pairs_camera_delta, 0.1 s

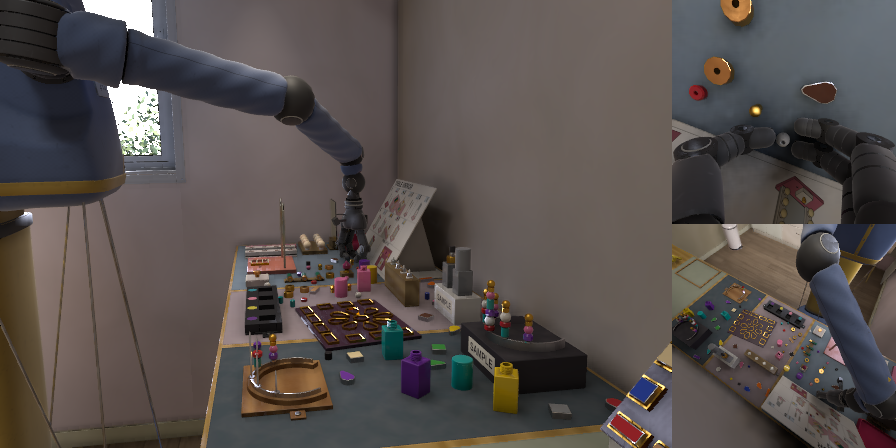R 62 124 1745, 2 99 15, -50 -12 86, 20, tips 0 -22 159, 15 21 160, -15 20 160. Camera 393, -1 -99 -15

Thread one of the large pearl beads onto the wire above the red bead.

position x=+0 y=+5 z=+0 rotation rx=+0.0 ry=+0.0 rz=-0.2 grip=+1 thumb thumb_x=+0 thumb_y=-1 thumb_z=+0 index index_x=+0 index_y=+0 index_z=+0 middle middle_x=+0 middle_y=+0 middle_z=+0
